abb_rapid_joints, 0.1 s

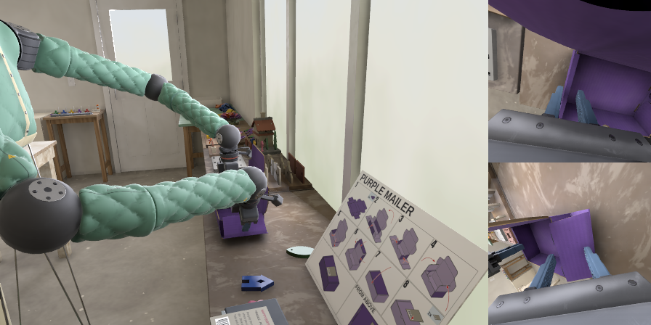R joints 54 30 -75 81 93 -59 29, 799 -7 75, -9 61 -79, 12 -78 -62, 55. L joints 65 45 -91 95 70 -73 62, 761 239 75, 0 0 -100, 16 -99 0, 26. Torso joints 867. Base. Camera 779 -998 560, 3 96 -29, 100 -4 -4
T_ROB_R: MoveAbsJ [53.7,30.1,-74.5,81.4,92.7,-58.9,29.1], vmax, fine, tool0;
T_ROB_R: g_MoveTo 54.7;
T_ROB_L: MoveAbsJ [64.7,45.0,-90.5,94.8,69.8,-73.2,62.1], vmax, fine, tool0;
T_ROB_L: g_MoveTo 26.3;
Set_torso [866.9];
Set_base [0.0,0.0,0.0];

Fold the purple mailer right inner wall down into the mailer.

T_ROB_R: MoveAbsJ [55.4,28.5,-77.5,81.9,87.4,-59.8,34.2], vmax, fine, tool0;
T_ROB_R: g_MoveTo 45.9;
T_ROB_L: MoveAbsJ [64.4,44.7,-90.7,94.7,69.3,-72.9,62.5], vmax, fine, tool0;
T_ROB_L: g_MoveTo 26.9;
Set_torso [865.5];
Set_base [-0.1,0.1,0.1];
